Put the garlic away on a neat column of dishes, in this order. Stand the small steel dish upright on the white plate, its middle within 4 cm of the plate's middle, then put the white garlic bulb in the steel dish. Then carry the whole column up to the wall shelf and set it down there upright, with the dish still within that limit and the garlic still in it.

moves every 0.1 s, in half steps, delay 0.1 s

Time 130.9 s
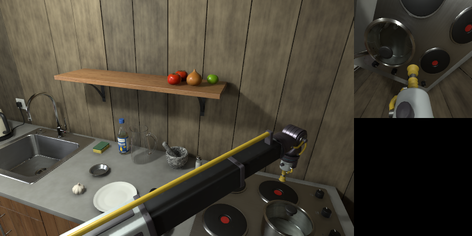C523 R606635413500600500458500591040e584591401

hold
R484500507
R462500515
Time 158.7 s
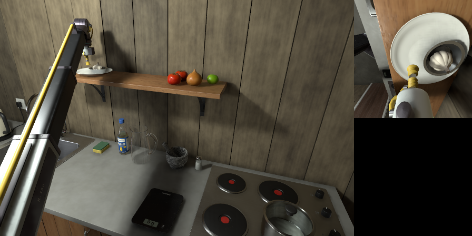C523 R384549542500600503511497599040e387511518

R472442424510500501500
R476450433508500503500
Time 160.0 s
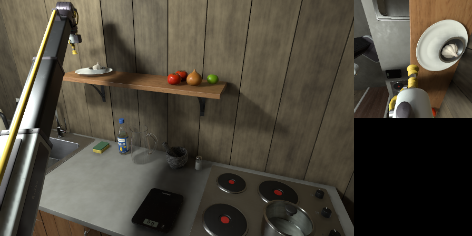C523 R378534524500599512511488599040e381499498

done
